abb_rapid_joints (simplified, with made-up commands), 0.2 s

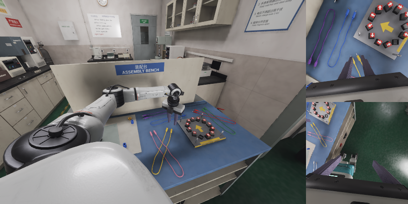R joints 150 32 -101 85 -39 115 -120, 335 -164 525, 0 0 -100, 0 -100 0, 128. L joints 69 59 -72 82 -107 82 40, 543 418 84, 15 5 -99, 30 -95 0, 33. Torso joints 404. Base. Head 54 32. Camera 123 72 575, 50 68 -53, 81 -59 0
T_ROB_R: MoveAbsJ [150.0,31.7,-100.8,84.7,-39.3,114.8,-120.3], v10, fine, tool0;
T_ROB_R: g_MoveTo 128.0;
T_ROB_L: MoveAbsJ [69.0,58.8,-71.7,82.0,-106.7,81.7,39.7], v10, fine, tool0;
T_ROB_L: g_MoveTo 33.0;
Set_torso [403.6];
Set_base [0.0,0.0,0.0];
Set_head [53.7,32.0];

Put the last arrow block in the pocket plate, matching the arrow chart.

T_ROB_R: MoveAbsJ [150.0,31.7,-100.8,84.8,-39.4,114.8,-120.2], v10, fine, tool0;
T_ROB_L: MoveAbsJ [65.4,69.3,-70.5,91.9,-103.4,81.4,43.4], v400, fine, tool0;
Set_base [0.0,-0.1,0.0];
